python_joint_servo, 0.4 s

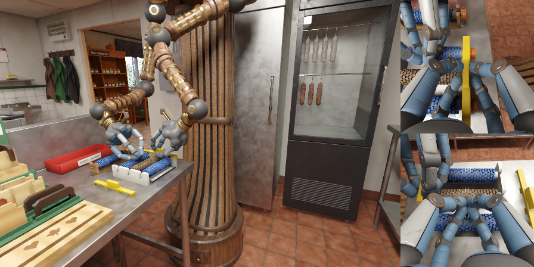R joints 62 10 -70 82 59 -77 49, 589 -48 67, 8 76 -64, 66 -52 -53, 5, tips 0 -16 178, 14 -2 177, 2 8 175, -9 -3 175. L joints -48 67 138 91 -44 -93 -32, 500 6 74, -6 -73 -68, -75 -41 52, 25, tips 0 19 179, 22 0 180, 1 -25 178, -21 0 180. Torso joints 665. Base. Camera 1252 544 390, -88 -39 -26, -40 92 -3
right.servo_j([1.078, 0.178, -1.220, 1.427, 1.036, -1.343, 0.858])
right.gripper.move(0.005)
right.move_thumb(0.000, -0.016, 0.178)
right.move_index(0.014, -0.002, 0.177)
right.move_middle(0.002, 0.008, 0.175)
right.move_ring(-0.009, -0.003, 0.175)
left.servo_j([-0.834, 1.177, 2.406, 1.593, -0.764, -1.626, -0.560])
left.gripper.move(0.025)
left.move_thumb(0.000, 0.019, 0.179)
left.move_index(0.022, 0.000, 0.180)
left.move_middle(0.001, -0.025, 0.178)
left.move_ring(-0.021, 0.000, 0.180)
torso.move(0.665)
base.move(0.000, 0.000, 0.000)

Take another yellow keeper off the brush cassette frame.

right.servo_j([1.062, 0.186, -1.218, 1.401, 1.054, -1.328, 0.846])
right.gripper.move(0.009)
right.move_thumb(0.000, -0.015, 0.177)
right.move_index(0.014, -0.001, 0.177)
right.move_middle(-0.001, 0.014, 0.177)
right.move_ring(-0.014, 0.001, 0.177)
left.servo_j([-0.833, 1.176, 2.406, 1.588, -0.768, -1.625, -0.556])
left.gripper.move(0.011)
left.move_thumb(0.000, 0.008, 0.174)
left.move_index(0.007, 0.000, 0.171)
left.move_middle(0.000, -0.013, 0.172)
left.move_ring(-0.003, 0.000, 0.170)
torso.move(0.663)
